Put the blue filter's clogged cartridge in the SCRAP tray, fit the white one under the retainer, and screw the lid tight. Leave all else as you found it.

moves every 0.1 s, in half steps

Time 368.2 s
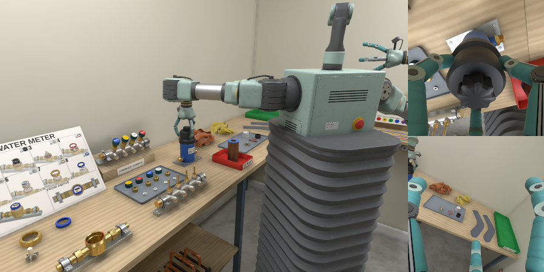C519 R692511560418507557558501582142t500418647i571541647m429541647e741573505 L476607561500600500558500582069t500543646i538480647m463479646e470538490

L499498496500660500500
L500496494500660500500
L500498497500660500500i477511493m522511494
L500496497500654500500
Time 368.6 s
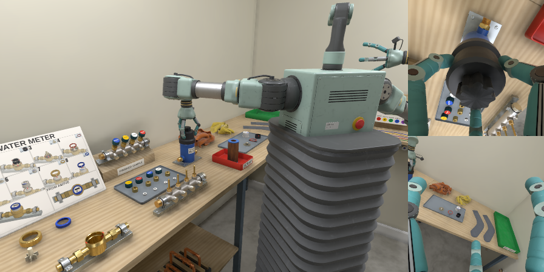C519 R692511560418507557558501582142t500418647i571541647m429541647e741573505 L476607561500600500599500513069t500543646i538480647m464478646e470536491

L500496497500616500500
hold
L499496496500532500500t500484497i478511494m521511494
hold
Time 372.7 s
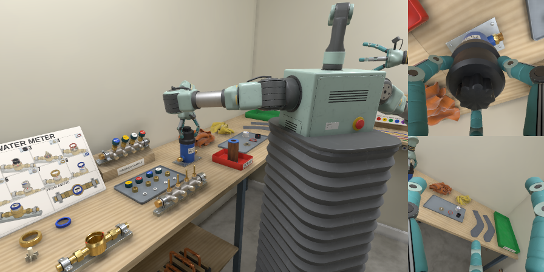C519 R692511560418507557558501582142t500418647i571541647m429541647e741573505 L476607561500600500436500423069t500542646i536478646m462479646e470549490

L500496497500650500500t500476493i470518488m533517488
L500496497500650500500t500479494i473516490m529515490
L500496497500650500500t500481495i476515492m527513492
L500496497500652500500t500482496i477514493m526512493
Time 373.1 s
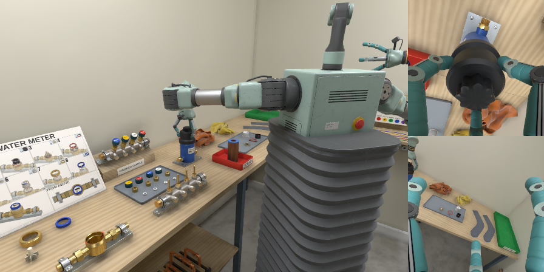C519 R692511560418507557558501582142t500418647i571541647m429541647e741573505 L476607561500600500401500490070t500542646i537478646m462479646e470546490

L501496496500652500500t500483496i478514493m525511493
L501496496500652500500i479513493m524511493
L501496496500650500500t500484496i479513494m524510494
L501496496500650500500
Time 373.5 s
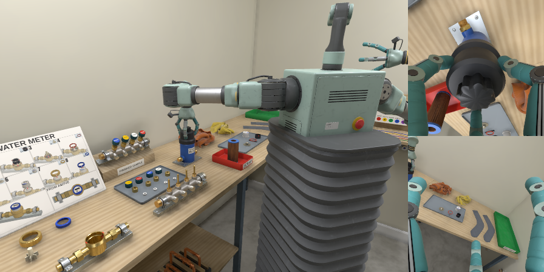C519 R692511560418507557558501582142t500418647i571541647m429541647e741573505 L476607561500600500422500563070t500542646i537479646m462479646e470543490

L501496496500650500500
L501496496500650500500
L501498496500650500500t500482496i478512493m525511493
L501496496500652500500
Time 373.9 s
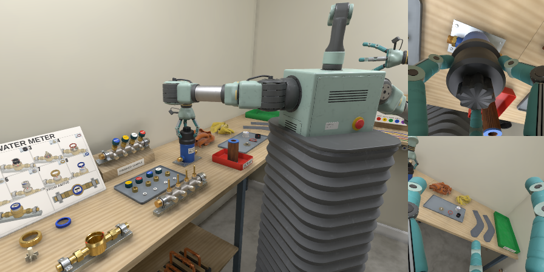C519 R692511560418507557558501582142t500418647i571541647m429541647e741573505 L476608561500600500489500599070t500543646i537479646m462479646e469541490

L500496494499652501500
L500496494499652501500
L500496494500650500500
L500496494500650500500
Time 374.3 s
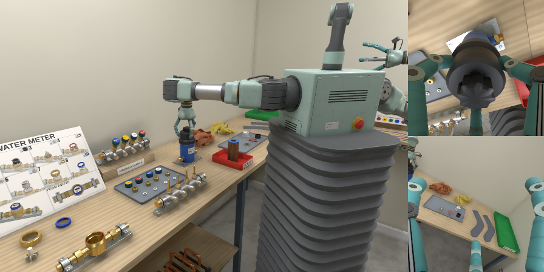C519 R692511560418507557558501582142t500418647i571541647m429541647e741573505 L476608561500600500562500578070t500543646i538480646m463479646e470538491

L500496494500650500500
L500496494500650500500
L499496496500652500500
L499496496500652500500
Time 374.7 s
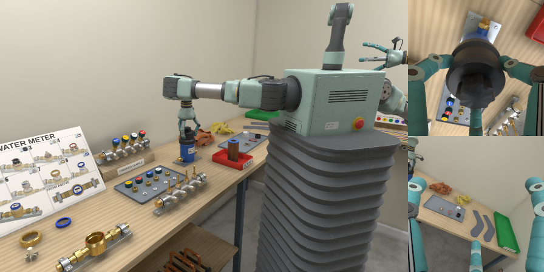C519 R692511560418507557558501582142t500418647i571541647m429541647e741573505 L476608561500600500599500512070t500542646i538480646m463478646e470536491

L499496496500644500500
L499496496501608501500
Li476511493m523511493
hold
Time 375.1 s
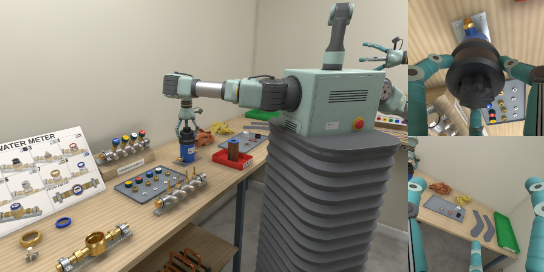C519 R692511560418507557558501582142t500418647i571541647m429541647e741573505 L476608561500600500591500458070t500542646i538479646m463478646e470535491

L499496496500510500500
hold
Lt500484496i477511494m522511494
hold
Lt500488497i483508496m517508496
L499496496500494500500t500496499i494503499m506503499
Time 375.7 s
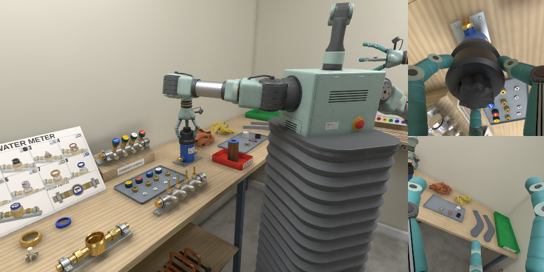C519 R692511560418507557558501582142t500418647i571541647m429541647e741573505 L476608561500600500590500456070t500542646i538479646m463478646e470535491

L499496496500484500500t500501500i501500500m499500500
L499496496500448500500t500502500i501499500m498499500
L500496497500408500500t500503500i502498500m497499500
L500498497500376500500t500503500i502498500m496499500
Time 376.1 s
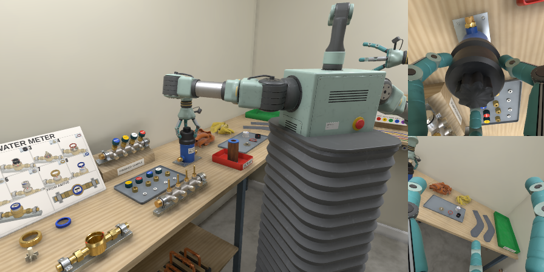C519 R692511560418507557558501582142t500418647i571541647m429541647e741573505 L476608560500600500597500474075t500545646i542478647m461476646e470535491

L499498499500358500500t500503500i501498500m497499500e503506506
L499500499500352500500
L499498499501350501500i500499500
L501498499500350500500t500501500
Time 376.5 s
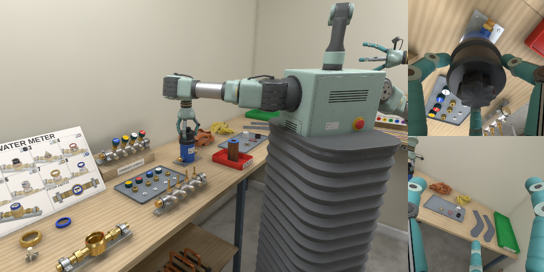C519 R692511560418507557558501582142t500418647i571541647m429541647e741573505 L476608561500600500589500546080t500548646i542477647m459476646e470536491

L500498497500350500500
L500498497500350500500
L500498497500350500500
L500498497500348500500
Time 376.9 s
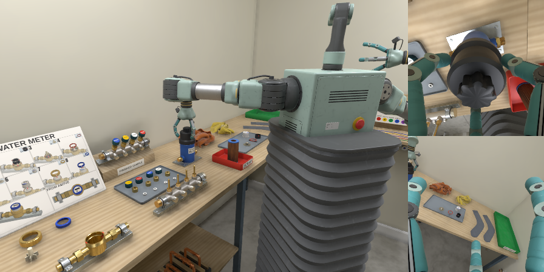C519 R692511560418507557558501582142t500418647i571541647m429541647e741573505 L476608561500600500531500595080t500548646i542476647m459475646e470538491

L500498497500348500500
L500498497500348500500
L500498497500350500500
L500496497500350500500
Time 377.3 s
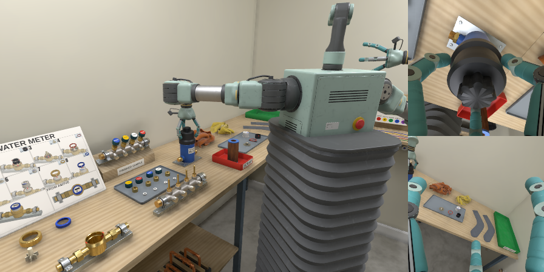C519 R692511560418507557558501582142t500418647i571541647m429541647e741573505 L476608561500600500455500589080t500548646i542476647m459475646e470541490

L500498497500350500500
L500496497500350500500
L500498497500350500500
L500498497500350500500
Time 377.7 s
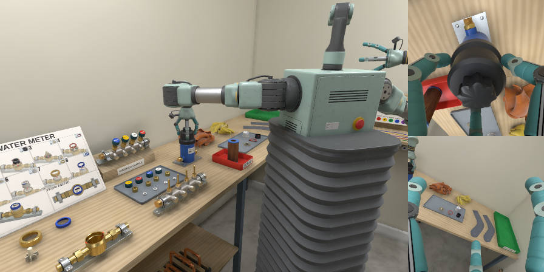C519 R692511560418507557558501582142t500418647i571541647m429541647e741573505 L476608561500600500405500532080t500548646i542476647m459475646e470544490

L500498497500348500500
L500498497500348500500
L500498497500348500500
L500498497500350500500
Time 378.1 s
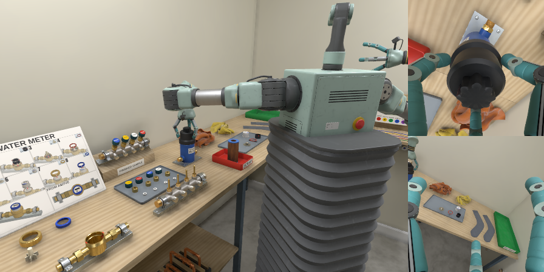C519 R692511560418507557558501582142t500418647i571541647m429541647e741573505 L476608560500600500410500455080t500548646i542476647m459475646e470547490

L499498499500350500500
L500498497500350500500
L500498497500358500500t500496500i496502500m503503500
L500498497500398500500t500489500i490505500m509506500
